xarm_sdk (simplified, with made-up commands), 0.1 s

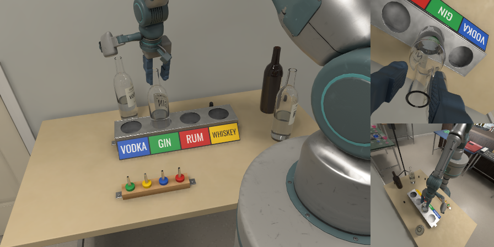R 685 230 249, 24 8 -97, -24 97 2, 36. Base. Camera -203 285 717, 79 -14 -60, -21 -98 -5
arm.set_servo_cartesian([685.3, 229.5, 249.1, 178.7, 14.4, -166.7])
arm.set_gripper_position(344)
base.move(0.0, 0.0, 0.0)

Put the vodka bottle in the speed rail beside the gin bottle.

arm.set_servo_cartesian([684.5, 230.8, 248.4, 178.8, 14.3, -166.7])
arm.set_gripper_position(464)
base.move(0.1, -0.1, 0.0)
